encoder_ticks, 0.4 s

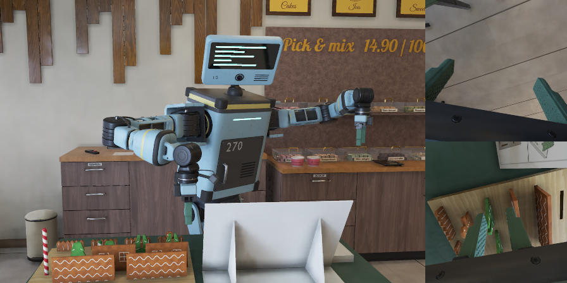R joints 107 90 -105 113 -94 80 -33, 343 -493 970, 0 0 -100, 83 -56 0, 28. L joints 110 72 -78 102 97 -108 52, 415 431 1151, 0 -1 -100, -35 94 -1, 110. Torso joints 495. Base. Camera 1323 -1241 1367, -75 65 -12, 66 76 0
3268,3072,856,3330,979,2960,1673,28,3304,2868,1162,3211,3152,817,2643,110,495,0,0,2048

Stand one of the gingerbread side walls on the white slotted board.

3222,3105,852,3210,988,2905,1515,28,3304,2867,1162,3211,3152,817,2643,110,495,0,0,2048
